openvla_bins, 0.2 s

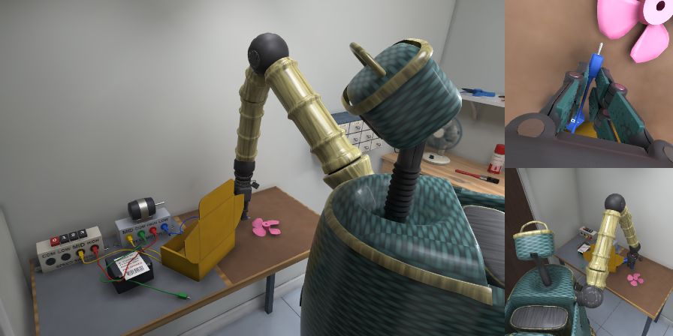R -54 198 1382, -10 91 40, 38 40 -83, 13. Base. Camera 820, 3 -91 -42

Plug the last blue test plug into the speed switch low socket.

119 95 116 129 116 120 0 128 128 128
